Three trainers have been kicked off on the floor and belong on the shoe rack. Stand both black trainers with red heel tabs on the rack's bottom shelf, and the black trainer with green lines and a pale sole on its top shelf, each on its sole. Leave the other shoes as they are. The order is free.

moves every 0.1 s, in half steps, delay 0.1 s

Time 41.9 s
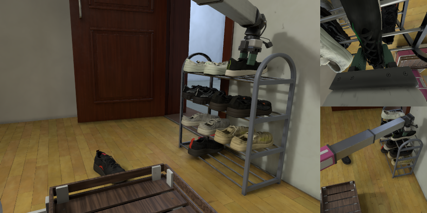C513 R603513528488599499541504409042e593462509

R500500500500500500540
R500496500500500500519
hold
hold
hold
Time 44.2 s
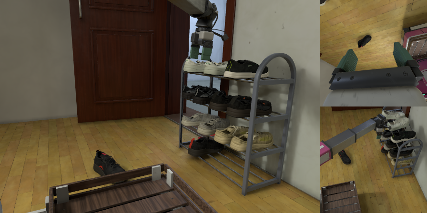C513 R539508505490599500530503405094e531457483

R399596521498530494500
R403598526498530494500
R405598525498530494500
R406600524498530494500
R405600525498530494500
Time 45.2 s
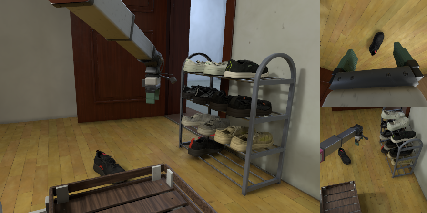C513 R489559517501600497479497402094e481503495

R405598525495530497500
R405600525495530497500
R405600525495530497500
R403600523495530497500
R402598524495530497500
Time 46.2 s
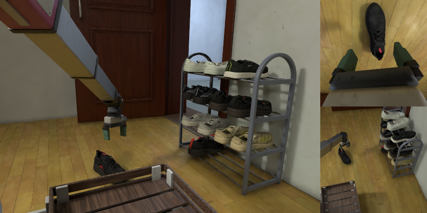C513 R440611529504599486432492427094e436551514

R477588506
R493556501500502500500
R498520501
hold
hold
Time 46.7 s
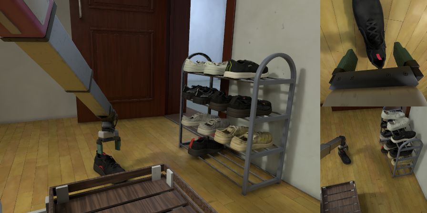C513 R433629531503599484427491432094e430568517

hold
hold
R499520496491500492500
R497540492483500485500
R496548495484498487500
R498536497492498493500
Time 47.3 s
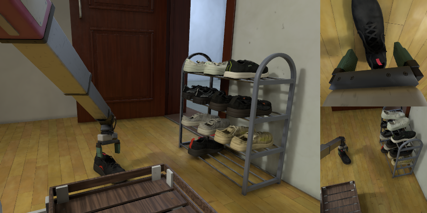C513 R432635530509597477427491433094e428573519

R498528497
R498524497
R499524498
R499524498
R499522498
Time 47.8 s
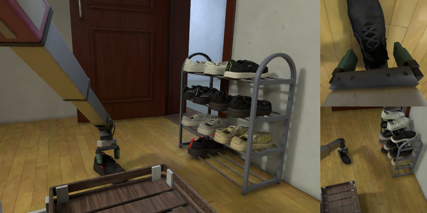C513 R432643530511596475427491432094e426581520

R499518498500500500460
R499512498500500500460
R500504500500500500460
R500498500500500500460
R500498500500500500490
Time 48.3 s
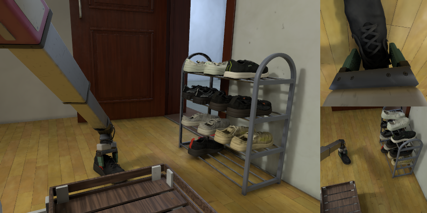C513 R432647529511596475427491432071e426585520

R500500500500500500490
R501500502500500500490
R500500500500500500490
R500498500500500500490
R500498500502500499490
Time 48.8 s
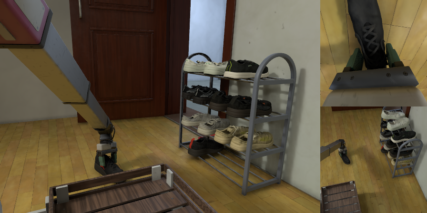C513 R432647529511596475427491432058e426585520

R500498500502500499490
R500498500500500500490
R500498500500500500490
R501498502500500500490
R500498500500500500490
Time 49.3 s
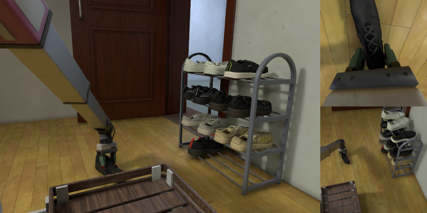C513 R432647529511596475427491432050e426585520

R500496500500500500490
R500478500502500499490
R503454500500500500490
R510424500500498500500
R523410500500494500500
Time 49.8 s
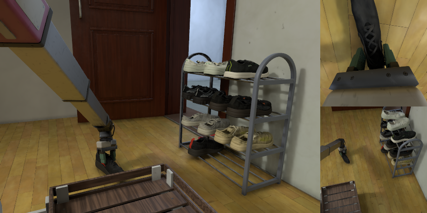C513 R432641530512596475427491432047e426582520

R564426497498480497500
R610454500496466495500
R641482497497458492500
R650492498495456491500
R651496497497454490500
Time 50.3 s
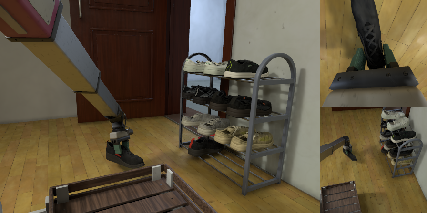C513 R455629529521595477445492417046e440569519

R651496500498454491500
R651496497498454491500
R651496500498454491500
R651498500500454490500
R651496500501454489500
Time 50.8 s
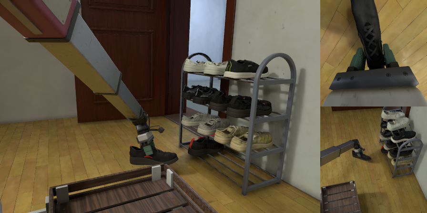C513 R493629529535593486481493402046e468570515

R651496500501454489500
R649496501503452490500
R651498503503452490500
R648496502503454490500
R640500506504460492500
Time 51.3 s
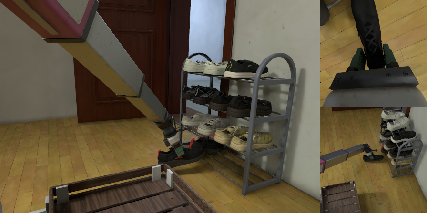C513 R531629529545589504521494402046e498572507

R627504511505466493500
R609514521503478495500
R587518525
R552514520
hold
